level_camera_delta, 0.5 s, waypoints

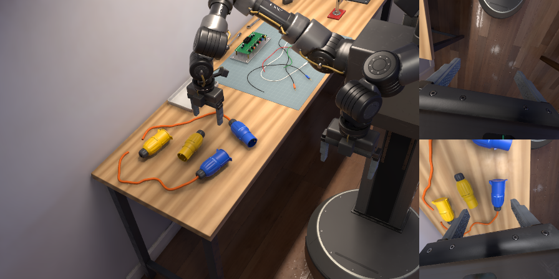R -106 979 1067, -1 100 -1, 82 0 -57, 84. L 256 862 723, 0 100 0, 83 0 -56, 110. Camera 1191, -7 71 70, 99 10 0

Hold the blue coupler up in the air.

R513638467483520514500 L500500500
